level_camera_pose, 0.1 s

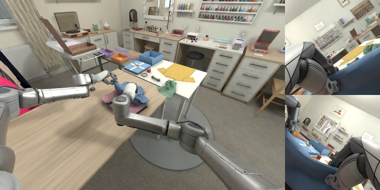R -65 463 574, 15 77 62, 18 -63 75, 4, tips 17 40 135, 25 60 136, 6 61 135, -11 54 131. L -202 464 695, 48 78 41, -59 63 -51, 4, tips 16 -36 135, 29 -55 136, 7 -58 136, -11 -55 131. Base. Camera 1353, 0 65 76, 100 0 0
R484616393515577562518437575004t500500500i500500500m500500500r500500500 L449616424548578541441563449004t500500500i500500500m500500500r500500500 B500500500

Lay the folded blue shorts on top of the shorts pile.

R482619391515576564517435574000t503527489i497482492m500492497r500498499 L447619422550576542442565451000t503471489i492516493m499508496r500504498
